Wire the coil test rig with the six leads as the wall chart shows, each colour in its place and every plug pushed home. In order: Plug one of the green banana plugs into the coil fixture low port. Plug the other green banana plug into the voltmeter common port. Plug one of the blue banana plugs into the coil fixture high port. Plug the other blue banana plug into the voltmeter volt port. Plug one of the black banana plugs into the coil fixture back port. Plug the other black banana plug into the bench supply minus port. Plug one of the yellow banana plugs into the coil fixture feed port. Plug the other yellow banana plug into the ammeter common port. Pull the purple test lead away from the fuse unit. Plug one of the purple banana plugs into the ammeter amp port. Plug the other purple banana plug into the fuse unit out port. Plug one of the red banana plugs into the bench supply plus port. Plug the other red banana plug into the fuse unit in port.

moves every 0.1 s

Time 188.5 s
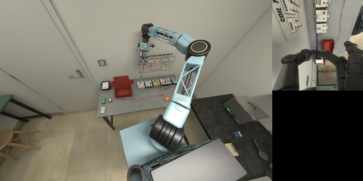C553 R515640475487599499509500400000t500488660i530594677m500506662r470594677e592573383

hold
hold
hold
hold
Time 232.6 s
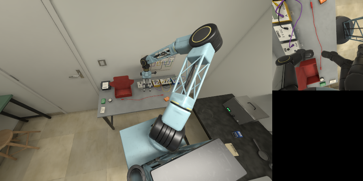C553 R528691424509598485492486401022t500476658i530625657m500521660r470624657e586550372

R484506499505519504500
R484505499504519504500
R484506499504518503500
R484506499504518503500
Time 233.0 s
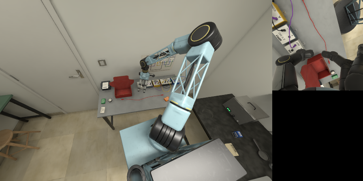C553 R522693423501599490467491406022t500476658i530625657m500521660r470624657e584548372

R484506499505519503500
R484506499505519504500
R484506499504519504500
R484506499504519504500
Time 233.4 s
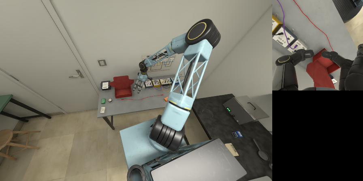C553 R515696423495600496443494418022t500476658i530625657m500521660r470624657e579546372

R484506499504519503500
R484506498505519503500
R484505499505519503500
R484506498504518503500
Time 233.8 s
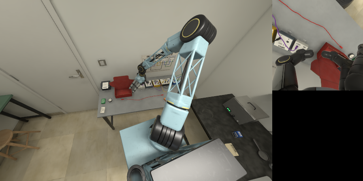C553 R509698423491600503425495434022t500476658i530625657m500521660r470624657e571541372

R484506499504518503500
R483506499505519503500
R483506499505519503500
R484505499504517503500e459489498
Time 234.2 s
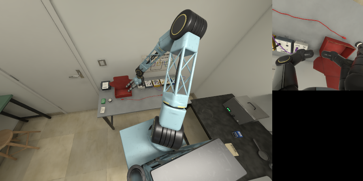C553 R502701423488598513409494459022t500476658i530625657m500521660r470624657e556536372

R486505499504516502500e461492497
R488504499504514502500e458491496
R489504499503512502500e455492495
R490503499503511501500e453492493
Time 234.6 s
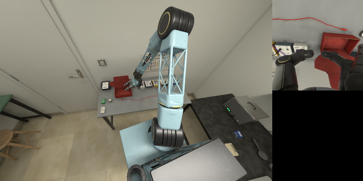C553 R496703422487597519403492478022t500476658i530625657m500521660r470624657e540533370

R490503500503511501500e451494491
R490503499503511501500e450495490
R490503499503511501500e449497489
R491503499502511501500e449499488
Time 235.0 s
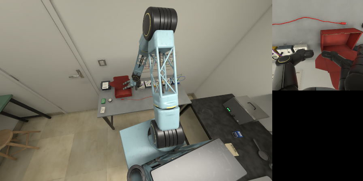C553 R493705422489596524401490493022t500476658i530625657m500521660r470624657e521532367

R491504498502509501500e449501488
R491505497503506501500e449503487
R490506496504504501500e450506487
R490507494505502501500e451508487
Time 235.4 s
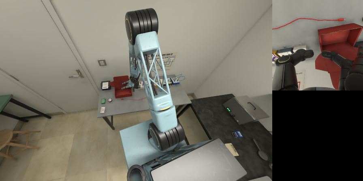C553 R489707421489595528401488503022t500476658i530625657m500521660r470624657e503533362

R490511490506497501500e449513487
R490515486507492501500
R489519483508488501500
R488521480510485501500
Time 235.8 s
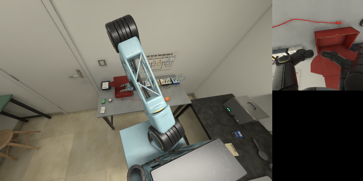C553 R484712416484592535401485493022t500476658i530625657m500521660r470624657e483539358

R488524478511483501500
R487524477511483501500
R488524477510483501500
R488525479510483501500
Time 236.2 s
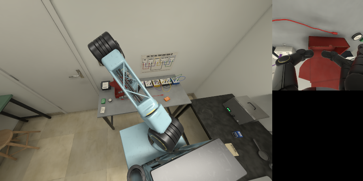C553 R479721407473586543406486469022t500476658i530625657m500521660r470624657e462554355

R489526483509485501500
R491528489507489501500e472546504
R493526496504494501500e480538505
R496522501
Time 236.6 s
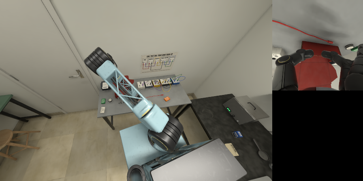C553 R475732403465582546412489453022t500476658i530625657m500521660r470624657e451572356

R497514503
hold
hold
hold
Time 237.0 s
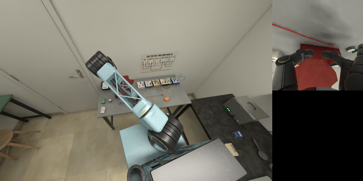C553 R474736403465581547413489453022t500476658i530625657m500521660r470624657e450576357

hold
R499503502
R498507503
R496513505
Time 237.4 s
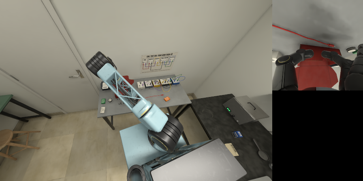C553 R474738404465581546413489453022t500476658i530625657m500521660r470624657e450577358

R495517506
R496518506e495518504
R497516504e494517502
R499512502
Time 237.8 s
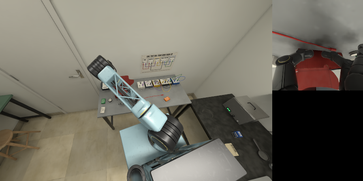C553 R472745406465581546413489453022t500476658i530625657m500521660r470624657e448584359

R500508500
R500504500
hold
hold
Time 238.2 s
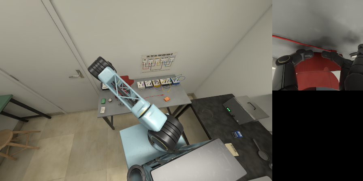C553 R472746406465581546413489453022t500476658i530625657m500521660r470624657e448586360

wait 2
R501502500
R500504500
R500505500
R500504500
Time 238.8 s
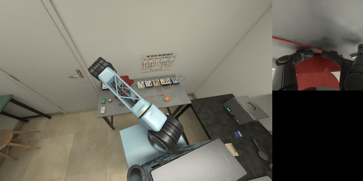C553 R472747406465581546413489453022t500476658i530625657m500521660r470624657e448587360

R501504500
R500505500
R500505500
R500505500
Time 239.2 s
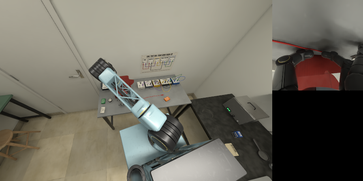C553 R472749406465581547412489453022t500476658i530625657m500521660r470624657e448589361

R500500500
hold
Rt500499501
hold
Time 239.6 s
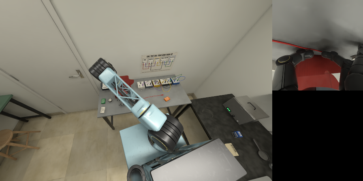C553 R472749406465581547412489453021t500477658i530625657m500521660r470624657e448589361

hold
Rt500499500
R500500498
R501500495499499500500
R502500490499498499500
R503500484498498499500
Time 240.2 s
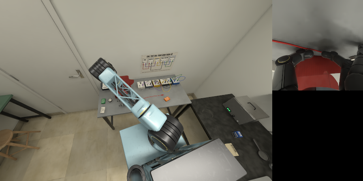C553 R473749404465582545413490451022t500476658i530625657m500521660r470624657e448589361

R503499479498498499500
R504499477498497499500e495501494
R504500477498497499500e493501493
R504500476498497498500e494501493
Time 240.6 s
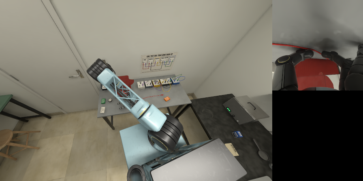C553 R474749394465584542415490449022t500476658i530625657m500521660r470624657e446589358

R504500476497497498500e495500494
R504500476497497499500
R504500477498497499500
R504500477498498499500
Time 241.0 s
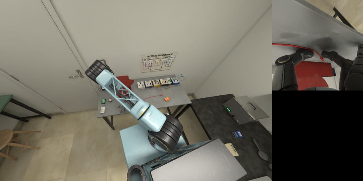C553 R476749385465586538417490445022t500476658i530625657m500521660r470624657e444589356

R503498479498498498500
R502493485498498499500e497493493
R501485491
R501474496
